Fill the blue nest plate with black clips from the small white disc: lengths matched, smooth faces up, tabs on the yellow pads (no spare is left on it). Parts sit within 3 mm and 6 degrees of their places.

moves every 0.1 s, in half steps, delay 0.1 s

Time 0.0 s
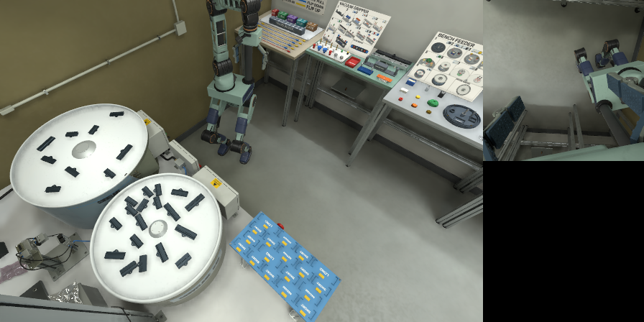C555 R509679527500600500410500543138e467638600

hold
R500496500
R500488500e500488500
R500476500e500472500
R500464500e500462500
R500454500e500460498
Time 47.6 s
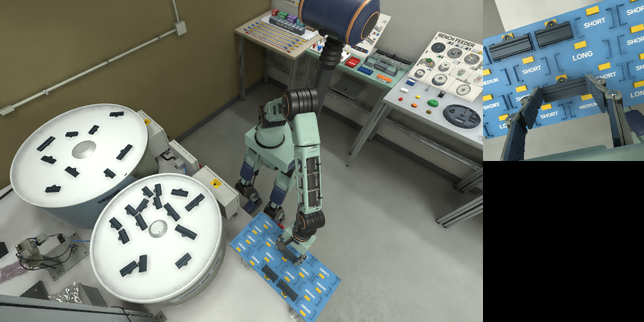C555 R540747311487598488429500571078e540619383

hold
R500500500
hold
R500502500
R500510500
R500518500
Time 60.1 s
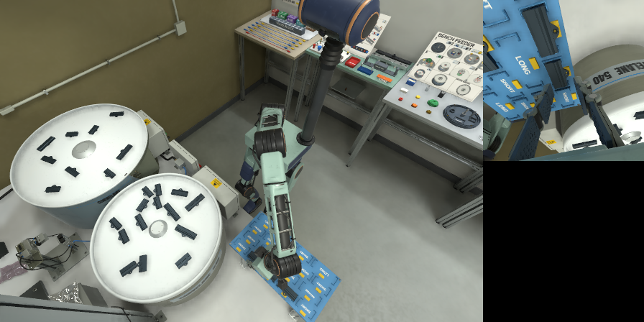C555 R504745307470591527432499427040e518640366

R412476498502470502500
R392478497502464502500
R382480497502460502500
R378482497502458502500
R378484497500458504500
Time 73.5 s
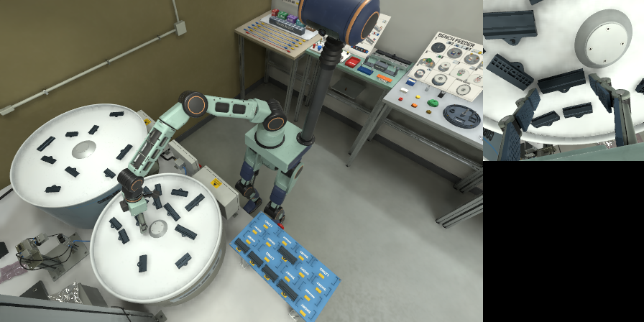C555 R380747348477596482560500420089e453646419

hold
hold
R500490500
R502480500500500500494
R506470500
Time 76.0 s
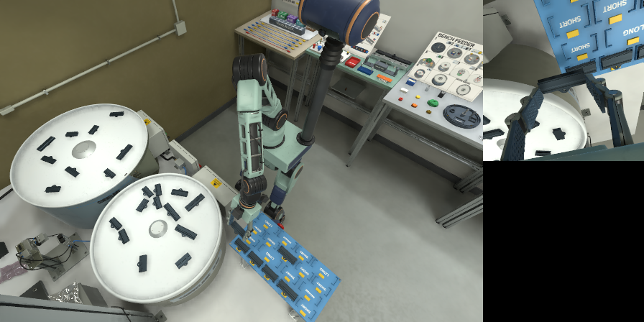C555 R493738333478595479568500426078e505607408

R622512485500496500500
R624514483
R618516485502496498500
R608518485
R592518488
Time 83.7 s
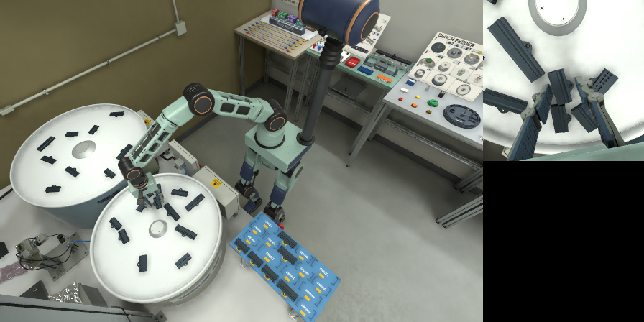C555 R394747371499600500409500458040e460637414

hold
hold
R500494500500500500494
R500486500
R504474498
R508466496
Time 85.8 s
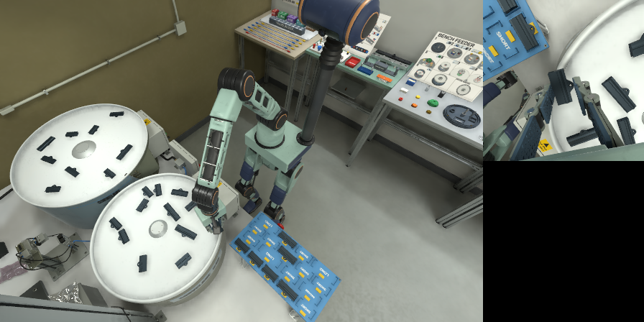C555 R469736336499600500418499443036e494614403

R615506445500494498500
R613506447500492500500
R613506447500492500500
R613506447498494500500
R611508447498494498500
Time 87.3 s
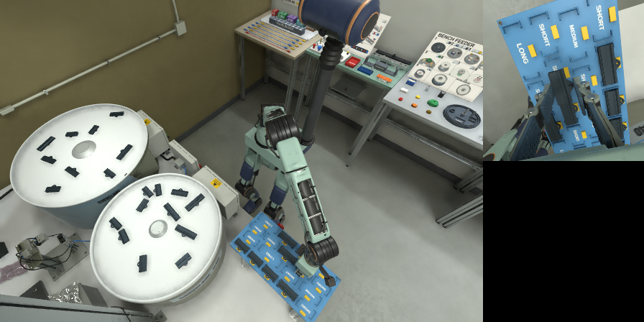C555 R553745296499600500429500430036e529634369

R512512494
hold
R502500500500500500500
hold
hold
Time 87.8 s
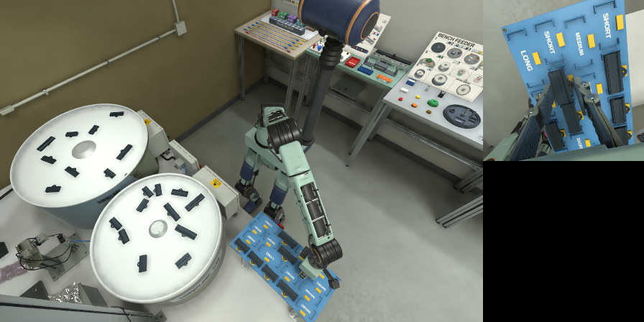C555 R555747295500600500429500429036e529635368

R498510500
R498520500
R500524500
R500520500
R500514502
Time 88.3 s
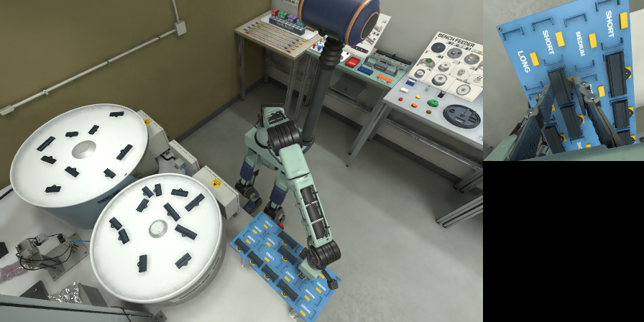C555 R555750295500600500429500429036e529637367

R500510502
R500504500
hold
hold
R500500500500500500514
R500500500500500500504
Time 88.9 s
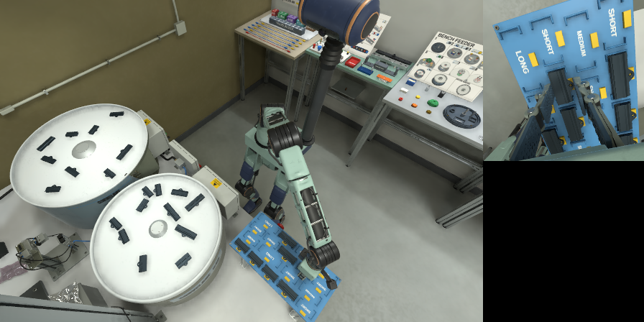C555 R555752295500600500429500429036e529638367

R500494500
R498486500
R496476500
R492468500
R472466501
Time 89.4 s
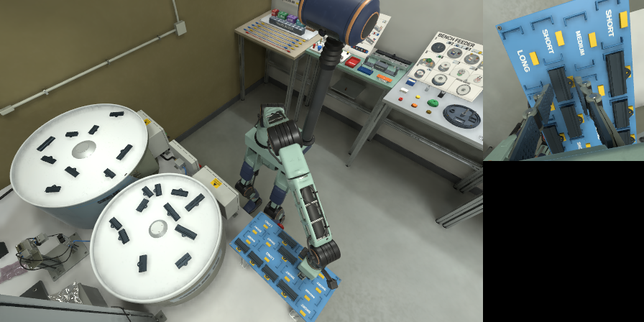C555 R554748295500600500429500429041e529635368

R442470505
R412476508500502500500
R392478507
R384480509502502500500
R378482509
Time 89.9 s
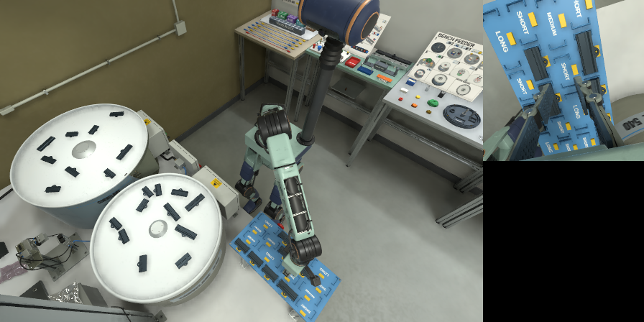C555 R537741297500600499429499430041e520630373

R378486511500502500500
R380486511
R380486509500502502500
R378488509
R378492509502502500500
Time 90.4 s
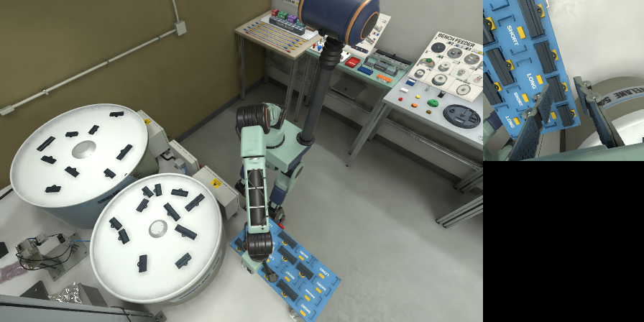C555 R504737299500600499428500431041e505628378

R378492509
R378492509500502502500
R378494511500502502500
R380496509500502500500
R380498509500502500500
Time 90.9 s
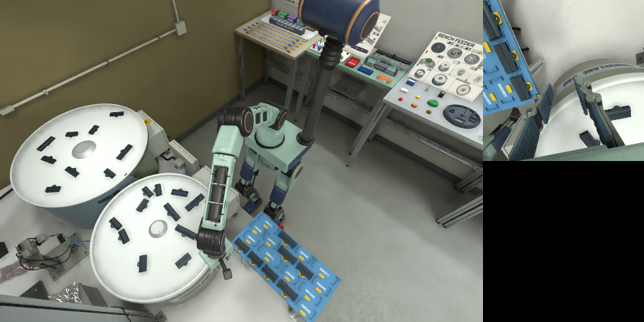C555 R471735302500600500427500432041e492633381

R388500509500502502500
R400502508500502502500
R418504506
R434506504
R454510503
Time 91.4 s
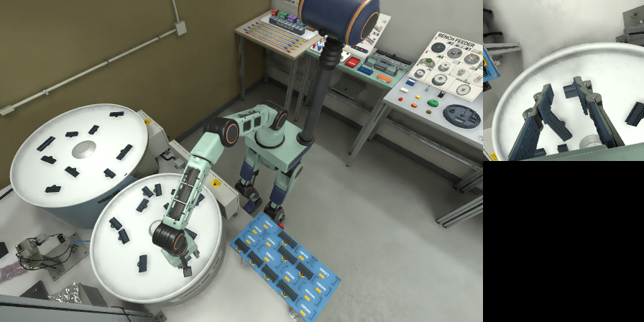C555 R442735305501600501426501433041e480644381

R472512503500502502500
R486510500
hold
R498500500
hold
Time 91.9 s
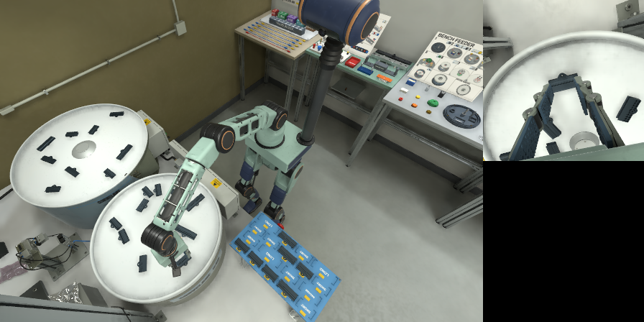C555 R435737305500600501425500434041e477649380

hold
R498508502500500500534
R498518504
R496524504
R496524504
R498522504
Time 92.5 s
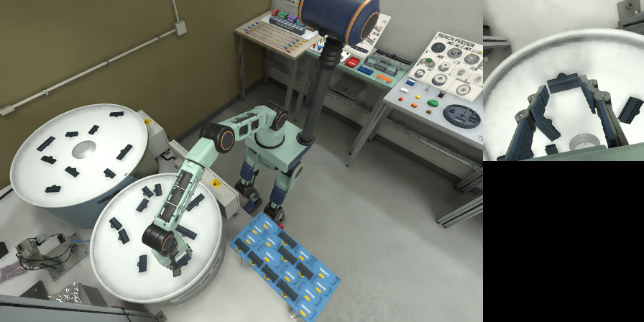C555 R434740306500600501425500434065e477650380

R498520504498500500500
R500518502
R500516500
R500512500
R500508500
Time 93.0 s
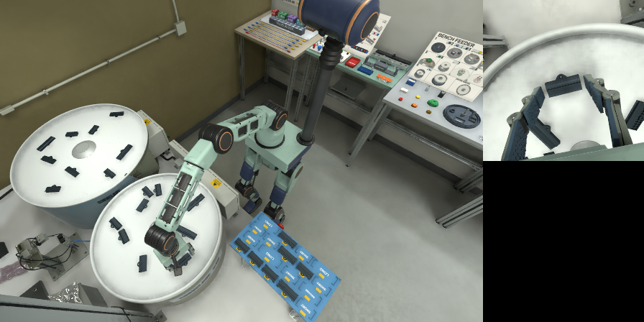C555 R434746307500600500425500434075e476651380

hold
hold
hold
R500500498500500500483
hold
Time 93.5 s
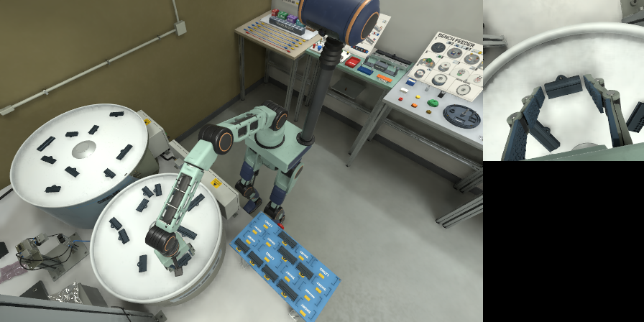C555 R434747307500600500425500434072e475651380

R500500500
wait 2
R500500500500500500494
R500494500
R500486500
R504474500
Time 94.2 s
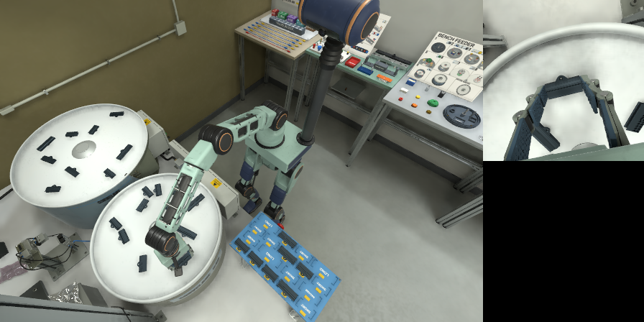C555 R434746307500600500425500434062e476651380

R508464498500502500500
R528462497500510500500
R556466493500524500500
R586474490502536500500
R610482485502544500500
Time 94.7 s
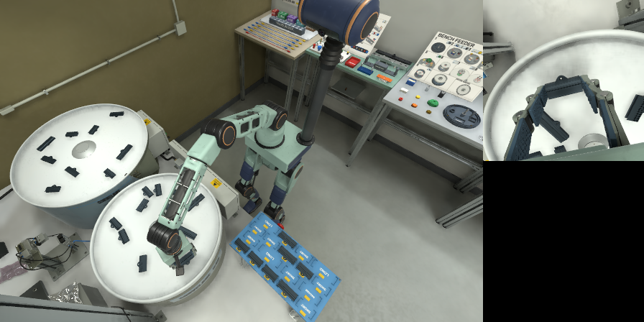C555 R440738306500600499419499441062e479644381

R622490485502548500500
R624494485500548498500
R622498485500550498500
R624502485500552498500
R624506485500550500500
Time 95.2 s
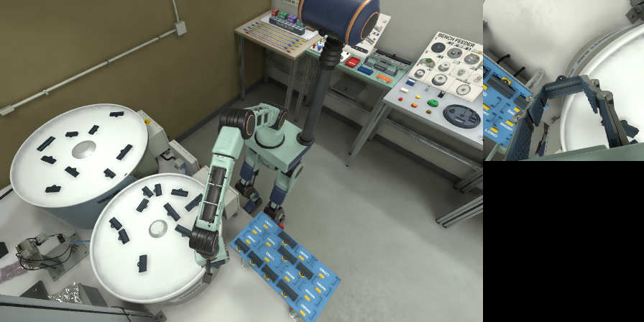C555 R472735302500600500402500481062e496632379

R626506485500550500500
R622508485502550500500
R624510483500550498500
R624516483500550498500
R622518485500550500500
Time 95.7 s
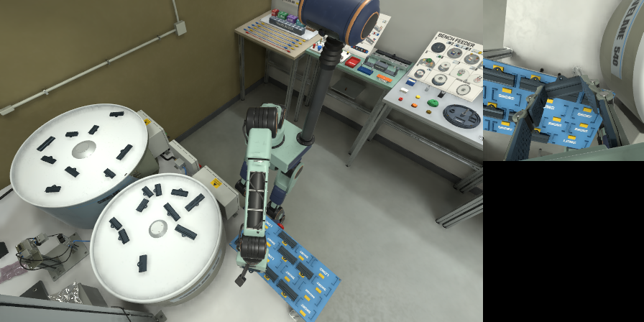C555 R506737297500600500404500528062e514628375

R614520485500546500500
R598518488498540500500
R578520490498532500500
R564522492500526498500
R542522493500518498500
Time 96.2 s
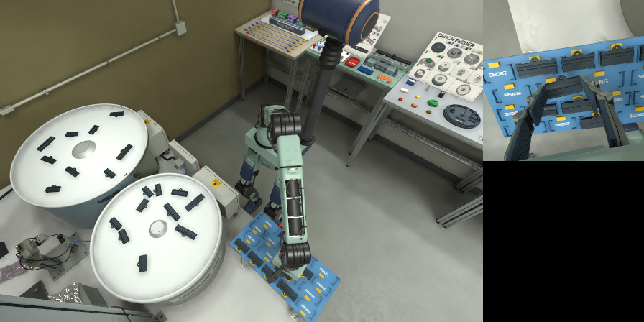C555 R534742294500600500423500564062e531631371

R524518495500510500500
R512514500
hold
hold
hold
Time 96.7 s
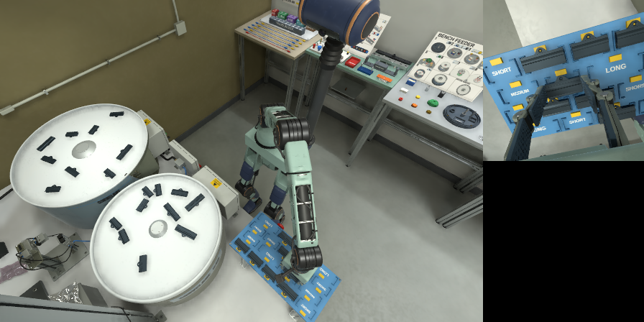C555 R541747293500600500429500570062e535634369

R500510500
R498520500
R498522498
R498518498
R498512500
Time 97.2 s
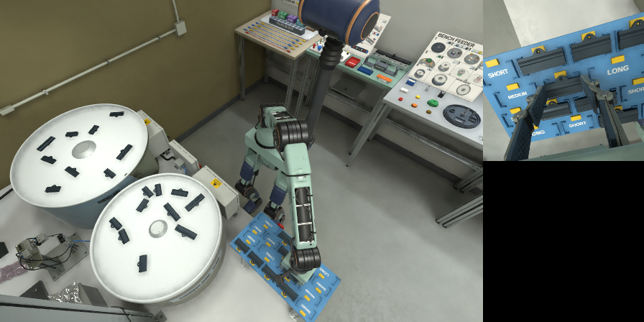C555 R540750292500600500429500570062e534636368

R498508500
R500504500
R500502500500500502500
hold
hold
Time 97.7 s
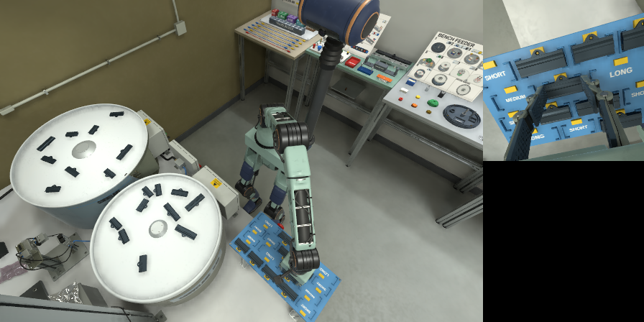C555 R540752292500600500429500570062e535637367

R500500500500500500514
R500500500500500500503
R500494500
R500486500
R498476502
R492468502
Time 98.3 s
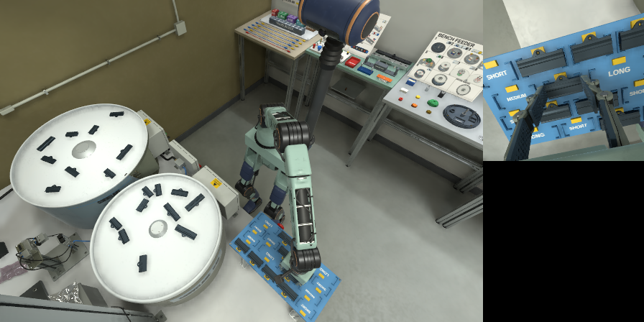C555 R540750292499600500429499570063e535636368

R474466509500498500500
R448472519500496500500
R421476530500494500500
R403478536502492498500
R393480541502492498500
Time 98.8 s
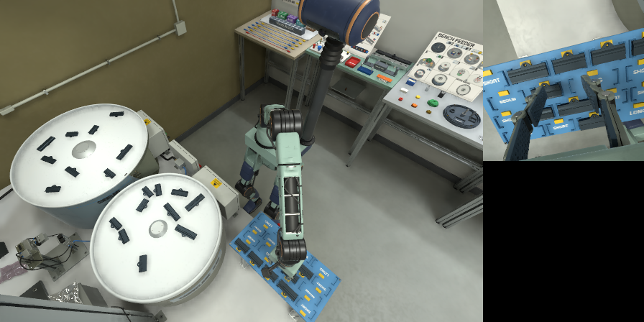C555 R527742298499600500426500568066e529629373

R393484541500492500500
R391486543500492502500
R391486541502492500500
R389488541502492500500
R391490541500492500500
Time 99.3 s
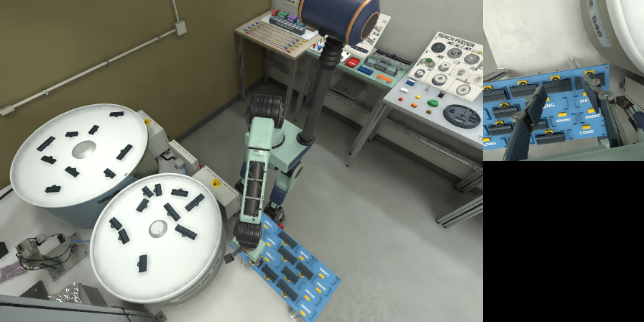C555 R494737310500600500421500561066e512622383

R391492541500492500500
R391492541500492500500
R391494541502490502500
R391494541502490502500
R389496543500492500500
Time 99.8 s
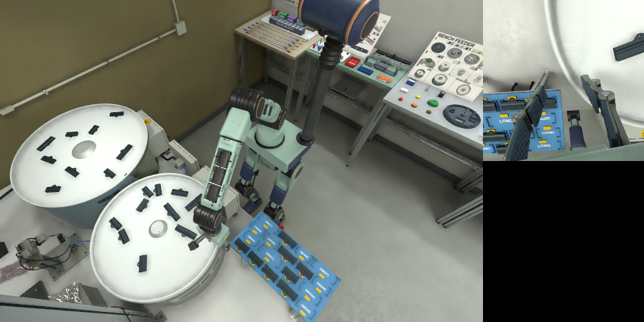C555 R467736320500600500416500554066e502621388

R391498543500492500500
R395500539500492500500
R411504534500494500500
R427506528500496502500
R443508521500496502500
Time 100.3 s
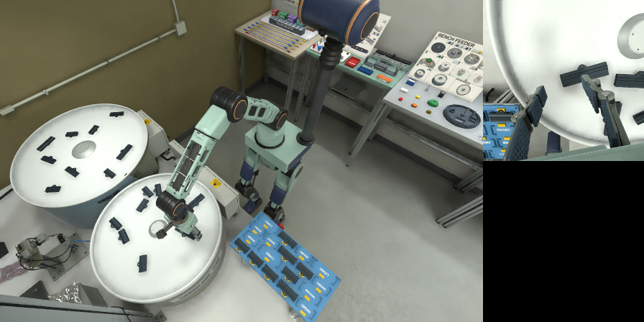C555 R440736331501600500413501549066e488625392

R458510515500496502500
R474512511
R488508504
hold
hold
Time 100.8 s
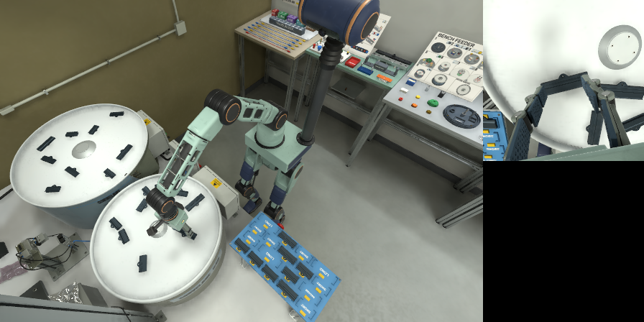C555 R432738334500600500412500547066e483628393

hold
R500508502500500500540
R502516504500500500540
R502520506500500500540
R502520506500500500537
R502520506
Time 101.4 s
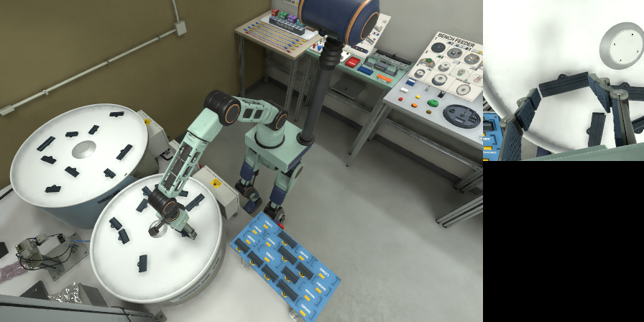C555 R432741335500600500412500547095e483628393

R500520504
R500518504
R500518502
R500516500
R500514500
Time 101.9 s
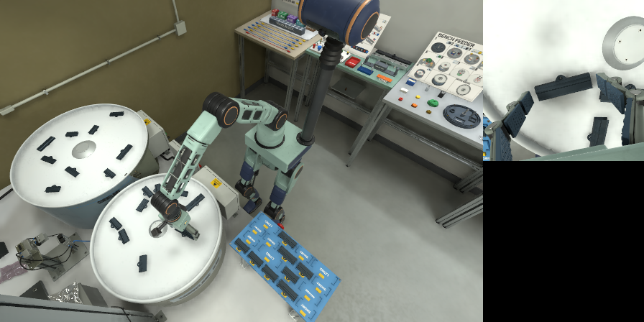C555 R432746336500600500412500547113e481630392

R500508500
R500506500
hold
hold
hold
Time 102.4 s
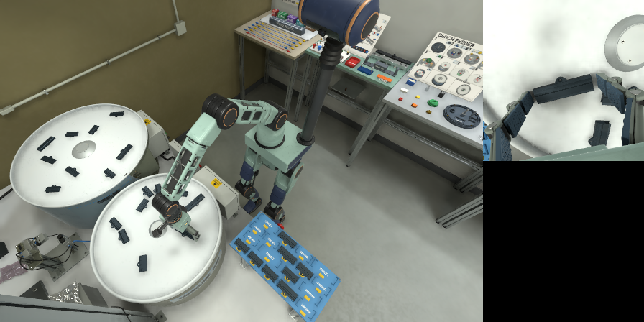C555 R432748336500600500412500547113e481631391

R500498500500500500482
hold
hold
hold
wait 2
R500496500500500500494
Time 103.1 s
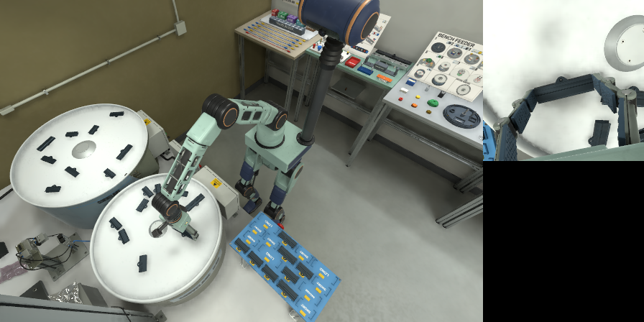C555 R432748336500600500412500547100e481631391

R500486500
R504474500
R508464498
R524462491500502500500
R554466485500504500500
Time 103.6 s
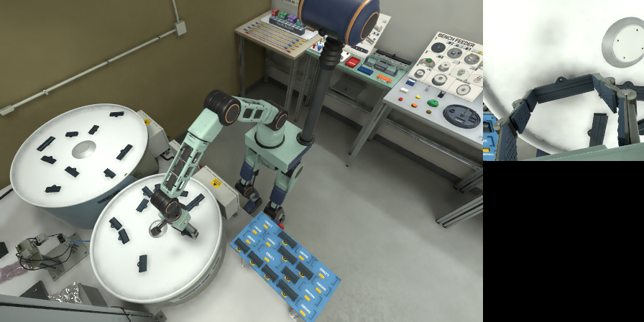C555 R433742335500600500412500547100e483628393

R583474478502508500500
R607482471502510500500
R617490467502510500500
R617496467500510500500
R619500469500512498500
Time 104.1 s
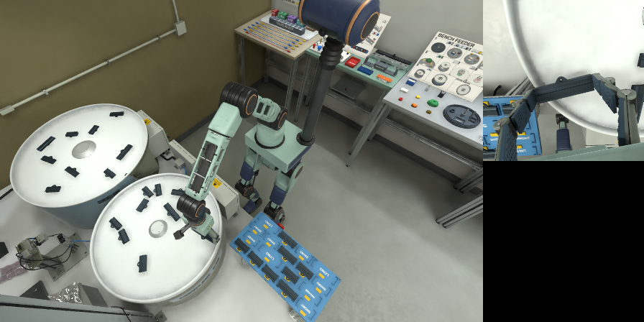C555 R459737328499600501416499554100e496620392

R621506469500512498500
R619508467500512498500
R621510467500512498500
R619514467500510500500
R619518467500510500500
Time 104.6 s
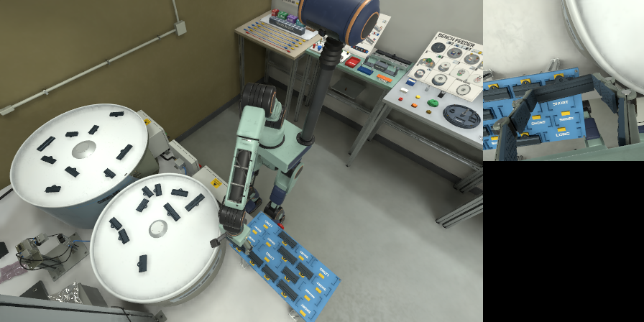C555 R491739319500600501423499563100e510617388

R611520469500510498500
R597522474500510498500
R575522478500508498500
R560522483
R540522489500502500500
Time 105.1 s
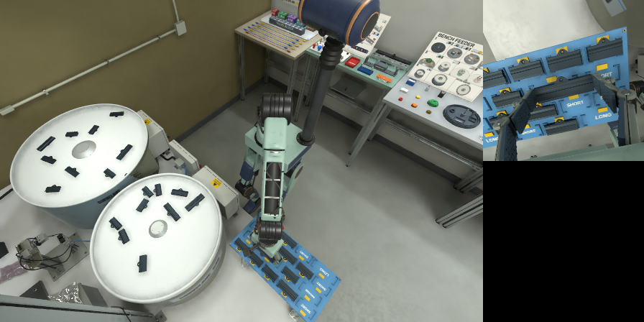C555 R517744312500600501428499570100e523621381

R524520493498502500500
R510514498
hold
R500500500
hold
